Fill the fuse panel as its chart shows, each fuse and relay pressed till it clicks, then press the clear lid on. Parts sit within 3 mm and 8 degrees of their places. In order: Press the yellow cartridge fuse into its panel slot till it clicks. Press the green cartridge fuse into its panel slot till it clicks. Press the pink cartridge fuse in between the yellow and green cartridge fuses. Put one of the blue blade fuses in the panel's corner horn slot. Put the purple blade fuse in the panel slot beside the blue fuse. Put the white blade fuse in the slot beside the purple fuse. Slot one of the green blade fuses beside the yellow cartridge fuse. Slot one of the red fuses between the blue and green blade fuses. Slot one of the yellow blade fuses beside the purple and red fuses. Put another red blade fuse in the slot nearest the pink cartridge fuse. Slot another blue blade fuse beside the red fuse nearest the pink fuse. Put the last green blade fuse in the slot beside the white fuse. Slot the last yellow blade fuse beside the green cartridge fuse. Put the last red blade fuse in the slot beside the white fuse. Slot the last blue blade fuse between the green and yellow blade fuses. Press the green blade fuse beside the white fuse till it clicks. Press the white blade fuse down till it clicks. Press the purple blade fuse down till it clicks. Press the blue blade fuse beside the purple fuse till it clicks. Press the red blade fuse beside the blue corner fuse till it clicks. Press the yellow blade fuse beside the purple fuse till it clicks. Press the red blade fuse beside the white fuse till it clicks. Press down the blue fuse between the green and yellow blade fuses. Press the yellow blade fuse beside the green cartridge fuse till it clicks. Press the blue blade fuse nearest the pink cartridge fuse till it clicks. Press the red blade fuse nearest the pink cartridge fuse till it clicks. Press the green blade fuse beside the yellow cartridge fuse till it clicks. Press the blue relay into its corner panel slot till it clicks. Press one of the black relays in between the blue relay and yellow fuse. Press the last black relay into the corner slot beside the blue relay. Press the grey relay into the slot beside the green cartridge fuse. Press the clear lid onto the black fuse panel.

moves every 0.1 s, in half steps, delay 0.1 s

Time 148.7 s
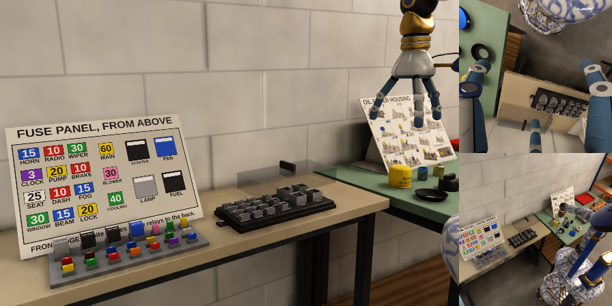C513 R602528455500600500404500471142t500418647i571541647m429541647e642443386

hold
B501503500
B503509500
B505519500
B508528500
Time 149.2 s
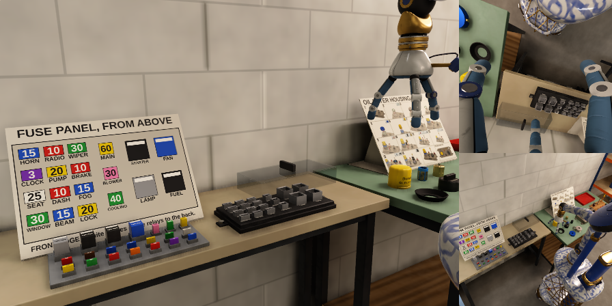C513 R598528455500600500404500471142t500418647i571541647m429541647e638443386

B511537500
B513545500
B515552500
B516556500
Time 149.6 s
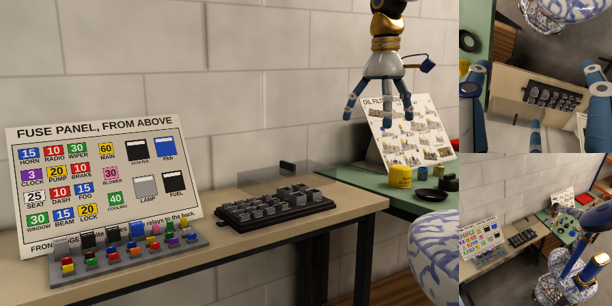C513 R582528454500600500404500471142t500418647i571541647m429541647e625443386

B517560500
B518561500
B518561500
B517559499
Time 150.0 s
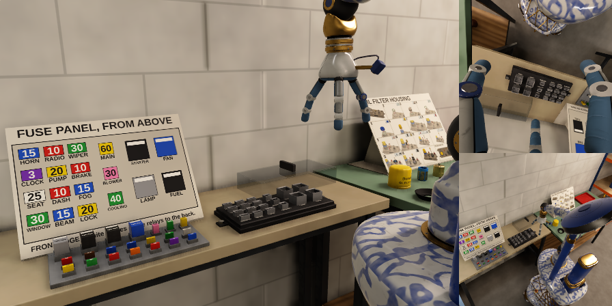C513 R556528454500600500404500470142t500418647i571541647m429541647e599443386

B516557499
B515551500
B513545500
B511538500
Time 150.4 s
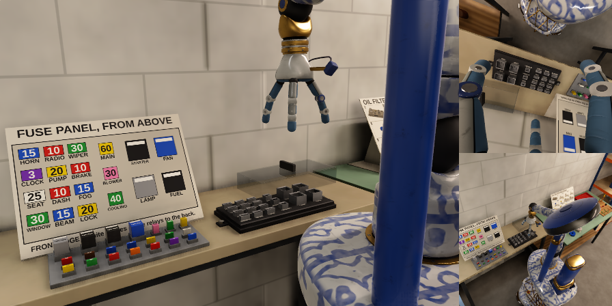C513 R531528454500600500404500471142t500418647i571541647m429541647e570443385

B508529500
B505519500
B502509500
hold
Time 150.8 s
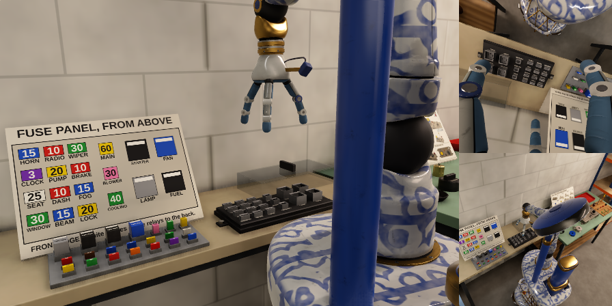C513 R521528454500600500404500471142t500418647i571541647m429541647e561443385

hold
hold
hold
R492506500t500504500i496498500m504498500
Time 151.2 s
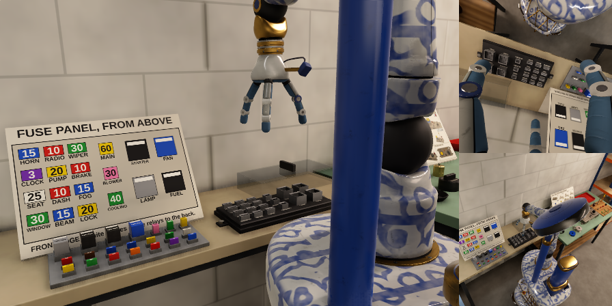C513 R521528454500600500404500471142t500418647i571541647m429541647e561443385

R484514500500498500500t500510500i492495500m508495500
R479518499t500512500i490494500m510494500
R479518499500498500500t500510500i491495500m509495500
R479516499500498500500t500507500i491495500m509495500
